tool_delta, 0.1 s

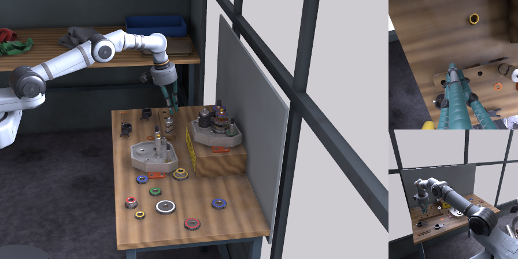R -69 965 1869, 21 98 2, 61 -11 -78, 15. Base. Camera 1020, 1 49 87, 100 -2 0

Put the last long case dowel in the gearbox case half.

R499499505500501500500 B500500500
